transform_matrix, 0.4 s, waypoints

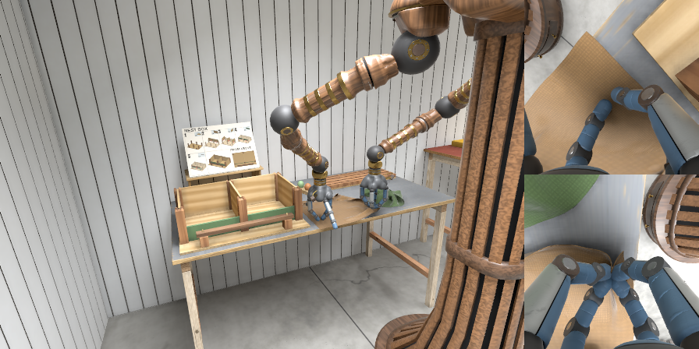R 519 14 38, 0 0 -100, -70 72 0, 2, tips 0 -12 173, 11 0 172, 1 9 172, -9 -2 171. L 554 302 19, 0 0 -100, 2 100 0, 6, tips 0 13 179, 146 0 157, 0 -13 179, -146 0 158. Base. Camera -647 953 683, 92 -27 -30, -31 -95 -7
right matrix: -0.718 -0.696 0.000 0.519 -0.696 0.718 -0.001 0.014 0.000 0.000 -1.000 0.038; gripper: 0.002; thumb: 0.000 -0.012 0.173; index: 0.011 0.000 0.172; middle: 0.001 0.009 0.172; ring: -0.009 -0.002 0.171
left matrix: -1.000 0.015 -0.001 0.554 0.015 1.000 0.000 0.302 0.001 0.000 -1.000 0.019; gripper: 0.006; thumb: 0.000 0.013 0.179; index: 0.146 0.000 0.157; middle: 0.000 -0.013 0.179; ring: -0.146 0.000 0.158
base: 0.000 0.000 0.000

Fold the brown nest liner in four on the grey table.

right matrix: -0.719 -0.695 0.001 0.514 -0.695 0.719 -0.001 0.013 0.000 -0.001 -1.000 0.038; gripper: 0.000; thumb: 0.000 0.006 0.160; index: -0.017 0.000 0.151; middle: 0.000 -0.018 0.150; ring: 0.017 0.000 0.151
left matrix: -1.000 0.015 0.000 0.549 0.015 1.000 -0.001 0.302 0.000 -0.001 -1.000 0.018; index: 0.146 0.000 0.158
